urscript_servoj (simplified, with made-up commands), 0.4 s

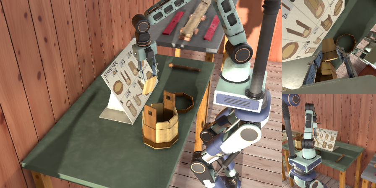R joints -27 20 9 98 -7 70 -104, 403 240 1012, -7 -12 -99, -60 -79 13, 57. Torso joints 319. Base. Camera -81 1519 1856, 31 -76 -57, -93 -36 -3
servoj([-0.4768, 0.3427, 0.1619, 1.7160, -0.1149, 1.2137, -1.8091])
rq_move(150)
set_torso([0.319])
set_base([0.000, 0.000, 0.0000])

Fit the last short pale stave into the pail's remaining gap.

servoj([-0.4286, 0.6140, 0.2547, 1.3640, 0.1102, 1.3863, -2.1348])
rq_move(167)
set_torso([0.321])
